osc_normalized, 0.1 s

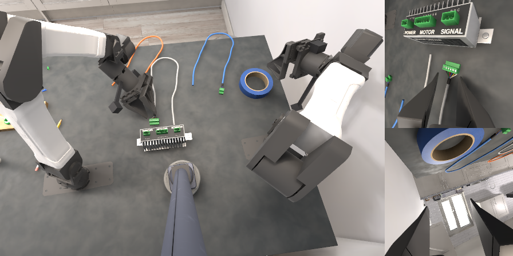R 273 -346 122, 88 29 -38, -26 96 12, 75. L 222 72 29, -39 -51 -76, 5 82 -58, 37. Camera -102 -10 621, 39 -7 -92, -17 -98 0

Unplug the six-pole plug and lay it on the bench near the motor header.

[0.000, 0.000, 0.000, 0.000, 0.000, 0.000, -1.00, -0.009, 0.020, 0.017, 0.008, 0.011, 0.000, 0.02]
